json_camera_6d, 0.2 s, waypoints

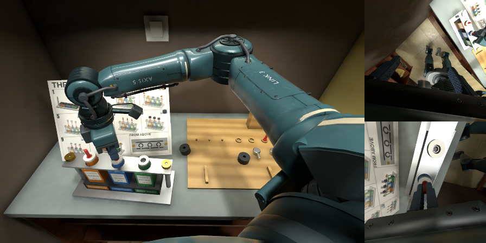R -190 88 471, 0 75 66, 44 60 -67, 8. L -381 -5 18, 0 75 66, 82 -38 43, 110. Base. Head -35 41. Camera 550, 0 -75 -66
{"right": {"position": [-0.190, 0.088, 0.471], "rotation": [0.897, -0.291, 0.333, 0.442, 0.597, -0.669], "gripper": 0.008}, "left": {"position": [-0.381, -0.005, 0.018], "rotation": [-0.576, -0.540, 0.614, 0.817, -0.381, 0.433], "gripper": 0.110}, "base": [0.000, 0.000, 0.000], "head": [-0.614, 0.721]}

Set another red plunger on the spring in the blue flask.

{"right": {"position": [-0.190, 0.093, 0.475], "rotation": [0.898, -0.289, 0.332, 0.440, 0.589, -0.678], "gripper": 0.007}, "left": {"position": [-0.381, -0.005, 0.018], "rotation": [-0.576, -0.540, 0.614, 0.817, -0.381, 0.433], "gripper": 0.110}, "base": [0.000, 0.000, 0.000], "head": [-0.611, 0.720]}
